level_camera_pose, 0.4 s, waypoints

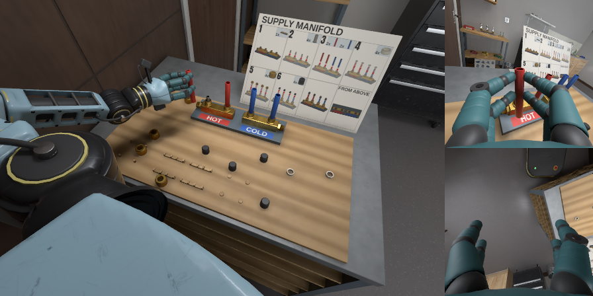R 504 201 -10, 0 100 0, -72 0 69, 112, tips 19 -66 131, 19 66 131, -19 66 131, -19 -66 131. L -105 397 553, 74 13 66, 66 -28 -69, 9, tips 18 14 130, 19 -12 131, -19 -12 131, -19 14 130. Base. Head 44 53. Camera 562, 0 80 60, 100 0 0
R626550247500600500428500569112t500500500i500500500m500500500r500500500 L474599388574513566566472431009t500500500i500500500m500500500r500500500 B500500500 E500500

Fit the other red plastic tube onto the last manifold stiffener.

L484596391583500556556497417000t500488496i500519491m500517492r500482492 E498500
